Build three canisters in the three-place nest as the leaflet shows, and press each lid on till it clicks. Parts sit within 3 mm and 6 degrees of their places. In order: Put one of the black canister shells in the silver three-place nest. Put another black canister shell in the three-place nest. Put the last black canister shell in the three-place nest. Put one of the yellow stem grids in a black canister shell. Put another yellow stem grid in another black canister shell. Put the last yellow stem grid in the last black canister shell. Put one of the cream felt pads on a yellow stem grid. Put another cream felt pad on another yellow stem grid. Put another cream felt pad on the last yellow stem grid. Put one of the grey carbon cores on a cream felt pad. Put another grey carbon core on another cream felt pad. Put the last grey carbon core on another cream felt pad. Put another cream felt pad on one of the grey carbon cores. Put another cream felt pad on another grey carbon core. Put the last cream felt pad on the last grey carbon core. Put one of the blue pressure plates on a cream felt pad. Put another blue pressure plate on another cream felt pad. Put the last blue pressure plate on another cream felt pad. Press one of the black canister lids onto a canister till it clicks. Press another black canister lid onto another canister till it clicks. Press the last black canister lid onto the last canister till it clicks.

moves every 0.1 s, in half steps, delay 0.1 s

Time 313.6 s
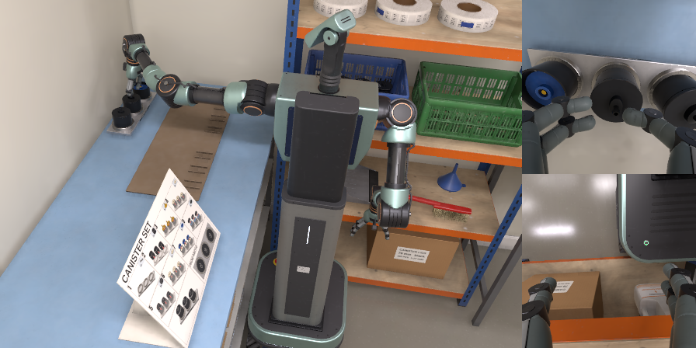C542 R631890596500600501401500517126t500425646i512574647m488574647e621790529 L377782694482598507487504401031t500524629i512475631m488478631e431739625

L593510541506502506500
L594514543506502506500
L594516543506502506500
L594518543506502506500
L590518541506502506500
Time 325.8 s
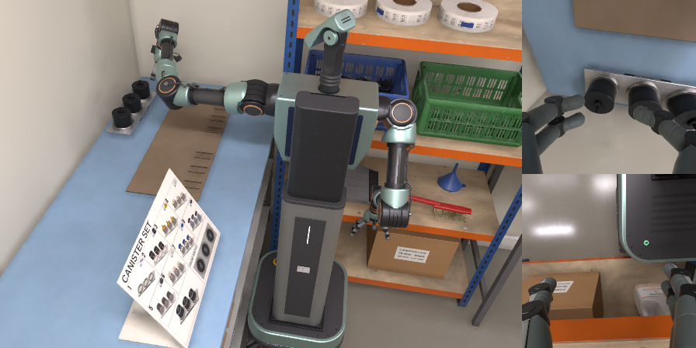C542 R631890596500600500401500517126t500425646i512574647m488574647e621790529 L398769708466593515489512401055t500537634i512465635m488465635e431740625

hold
hold
hold
hold
hold
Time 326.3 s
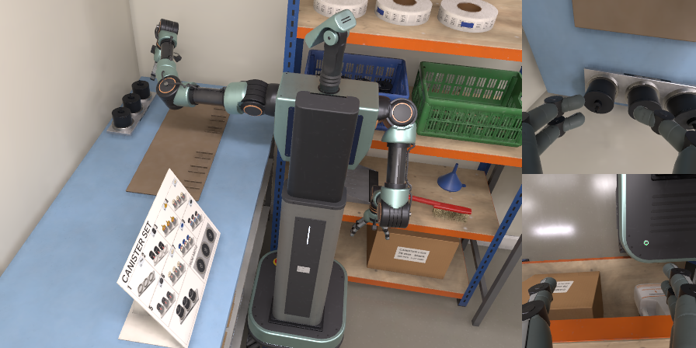C542 R631890596500600501401500517126t500425646i512574647m488574647e621790529 L398769708466593515489512401055t500537634i512465635m488465635e431740625

hold
hold
hold
hold
hold
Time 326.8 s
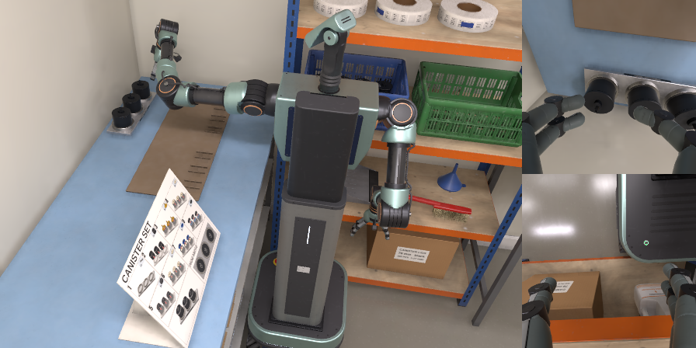C542 R631890596500600501401500517126t500425646i512574647m488574647e621790529 L398769708466593515489512401055t500537634i512465635m488465635e431740625

done
